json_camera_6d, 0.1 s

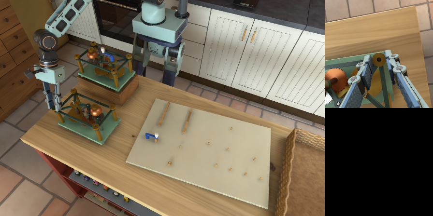R -466 -14 959, -14 84 52, -94 -28 21, 26. Base. Camera 1703, 1 -63 -77
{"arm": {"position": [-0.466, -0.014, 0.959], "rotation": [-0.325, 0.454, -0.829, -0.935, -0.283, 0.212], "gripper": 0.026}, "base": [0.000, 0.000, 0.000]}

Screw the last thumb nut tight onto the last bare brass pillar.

{"arm": {"position": [-0.463, -0.013, 0.958], "rotation": [-0.698, 0.265, -0.666, -0.669, -0.575, 0.472], "gripper": 0.015}, "base": [0.000, 0.000, 0.000]}
